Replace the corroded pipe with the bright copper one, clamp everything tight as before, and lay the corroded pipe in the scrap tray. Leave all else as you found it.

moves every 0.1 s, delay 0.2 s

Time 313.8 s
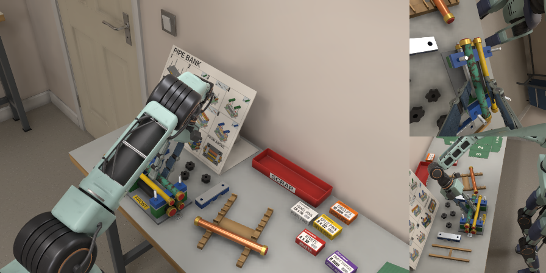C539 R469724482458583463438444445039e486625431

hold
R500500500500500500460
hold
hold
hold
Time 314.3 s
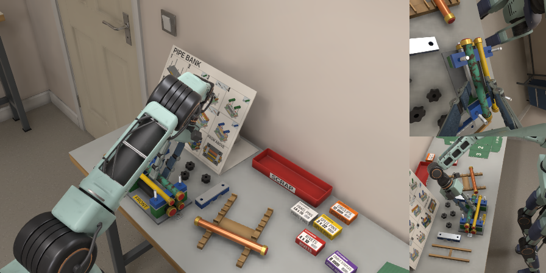C539 R469724482458583463438444445039e486625431

hold
hold
R500495500
R500486500
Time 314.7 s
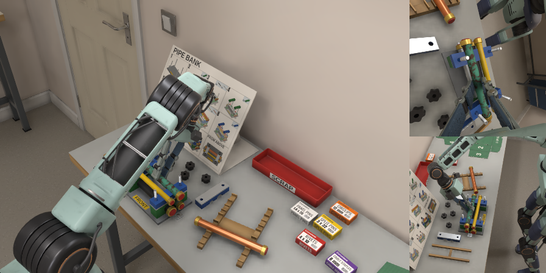C539 R469724482458583463438444445021e486625431

R501474499501500499500
R503463497503500497500
R510463489506500493500e499458473
R522473476510499489500
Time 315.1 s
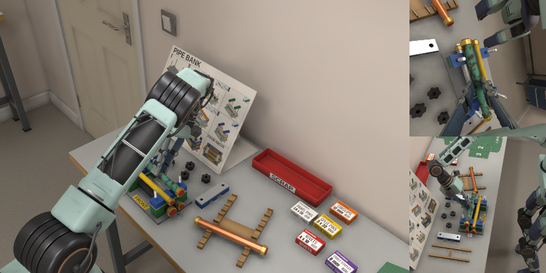C539 R470718482459583464438445444021e485621430

R532485465513499487500
R536493461513499486500
R537498460513499485500
R538499461513499485500
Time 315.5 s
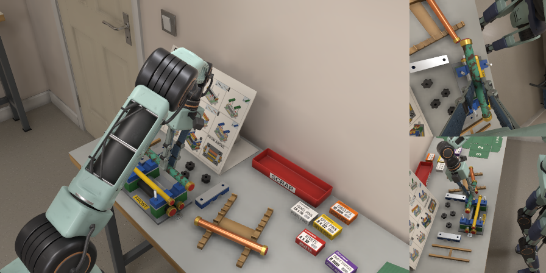C539 R478706473473593477431464437021e484599413

R541499464513499486500
R546500471512500486500
R550501481511500486500
R552501492510499487500
